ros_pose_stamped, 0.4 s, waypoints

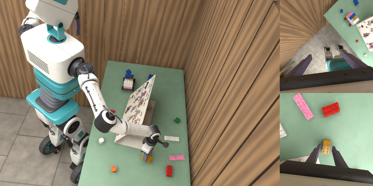R 112 -674 772, -1 0 -100, -99 -11 1, 50. L 272 137 1195, 0 0 -100, 0 -100 0, 128. Base. Camera -621 -1004 2182, 58 36 -74, 62 -78 11
right_pose: {position: {x: 0.1118, y: -0.6744, z: 0.7722}, orientation: {x: 0.743, y: -0.669, z: -0.001, w: 0.003}}
right_gripper: {position: 0.0496}
left_pose: {position: {x: 0.2723, y: 0.1369, z: 1.1951}, orientation: {x: 1.000, y: 0.001, z: 0.000, w: 0.001}}
left_gripper: {position: 0.1280}
base: {forward: 0.0000, left: 0.0000, turn_left: 0.000}

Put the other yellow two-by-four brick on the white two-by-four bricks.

right_pose: {position: {x: 0.1129, y: -0.6737, z: 0.7580}, orientation: {x: 0.744, y: -0.668, z: -0.001, w: 0.003}}
left_pose: {position: {x: 0.2724, y: 0.1368, z: 1.1952}, orientation: {x: 1.000, y: 0.000, z: 0.000, w: 0.001}}
base: {forward: 0.0000, left: -0.0001, turn_left: 0.000}
